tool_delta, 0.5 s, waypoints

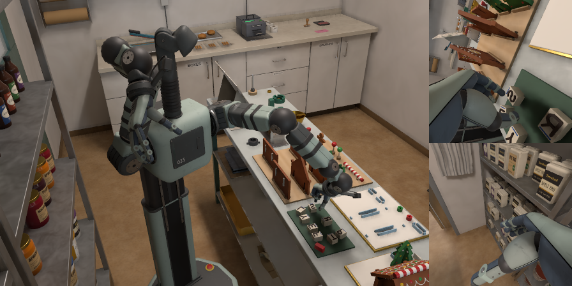R -134 425 691, 61 74 -28, -57 16 -81, 81, tips 13 -10 103, 18 89 104, 3 90 105, -11 90 102. L 347 995 1123, -25 97 -3, 13 0 -99, 21, tips 13 -16 104, 13 -62 105, 6 -37 62, -8 -34 55. Base. Camera 1048, -3 53 85, 100 6 0

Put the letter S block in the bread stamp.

R500499500500500500500 L496482500499499500507t499504501i499494501m500500500r500500501 B500500500
